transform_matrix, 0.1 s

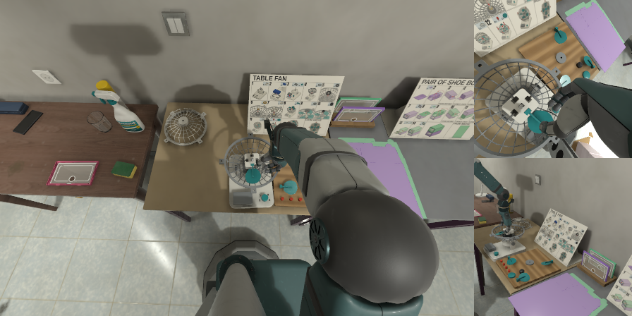R 37 512 208, -60 -7 -80, 80 5 -60, 34, tips 15 22 124, 21 71 125, 4 71 125. Base. Head 90 65. Camera -60 234 884, 0 42 -91, 100 0 0
matrix: -0.079 0.796 -0.600 0.037 0.997 0.048 -0.068 0.512 -0.025 -0.604 -0.797 0.208; gripper: 0.034; thumb: 0.015 0.022 0.124; index: 0.021 0.071 0.125; middle: 0.004 0.071 0.125
base: 0.000 0.000 0.000
head: 1.570 1.134

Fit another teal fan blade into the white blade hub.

matrix: -0.097 0.795 -0.599 0.039 0.995 0.065 -0.075 0.512 -0.020 -0.603 -0.797 0.208; gripper: 0.036; thumb: 0.015 0.020 0.124; index: 0.021 0.073 0.125; middle: 0.004 0.073 0.125
